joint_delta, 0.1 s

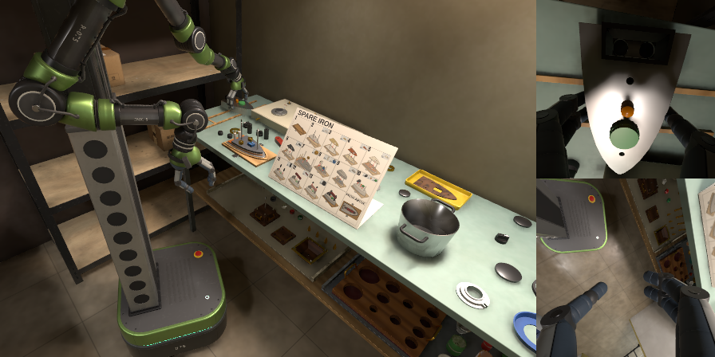R joints -3 -48 130 0 -104 1, 162 -216 152, 31 1 -95, 95 4 31, 49, tips 0 -34 146, 12 32 147, -12 32 147. L joints 47 31 33 25 -28 143, 497 632 40, 0 0 -100, 88 48 0, 92, tips 0 56 145, 12 -55 146, -12 -52 147. Torso joints 827. Base. Camera 83 -1051 775, 28 76 -59, 95 -31 4

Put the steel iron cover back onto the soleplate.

R502500500500501498501t500500500i500500500m500500500 L501473562476468527485t500482500i500516500m500515500 B500500500
